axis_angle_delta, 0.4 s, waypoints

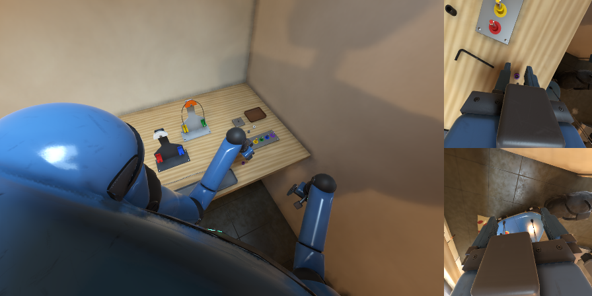R 490 -148 772, 5 1 -100, -17 -99 -2, 94. L 528 164 863, 37 -15 -92, -37 -93 0, 32. Camera 91 38 1545, 49 30 -82, 53 -85 0

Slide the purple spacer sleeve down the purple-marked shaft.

right position: 0.0 0.0 0.0
left position: -2.1 0.3 -1.7; rotation: 0.05 0.98 -0.21 0.4
